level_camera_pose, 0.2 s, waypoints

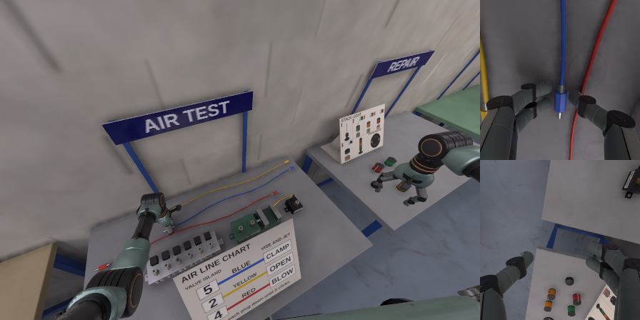R 545 533 337, 8 100 0, -67 5 74, 69, tips 0 -44 146, 12 42 147, -12 42 147. L -339 838 347, 0 100 0, 50 0 -86, 21, tips 0 20 145, 12 -19 146, -12 -19 146. Base. Camera 859, 0 73 69, 100 0 0
R636633334508600500433505574069t500500500i500500500m500500500 L415710337500600500550500414021t500500500i500500500m500500500 B500500500

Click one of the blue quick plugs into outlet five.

R636633334509600501433505574069 L415711337500600500550500413022t500501500 B500501500
